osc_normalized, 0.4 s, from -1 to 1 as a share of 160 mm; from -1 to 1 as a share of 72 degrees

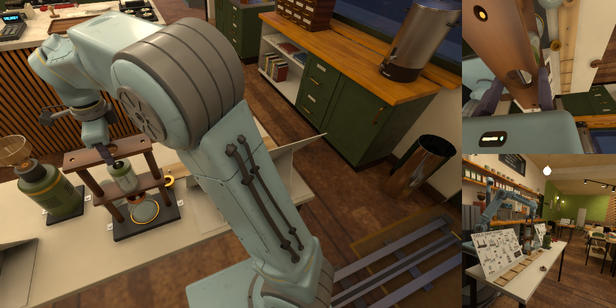R 485 283 314, -1 1 -100, 100 0 -1, 57. Base. Camera 13 154 696, 62 -26 -74, -38 -92 0

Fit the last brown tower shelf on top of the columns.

[0.001, 0.002, -0.061, 0.000, 0.000, 0.000, -0.32, 0.000, 0.000, 0.000]
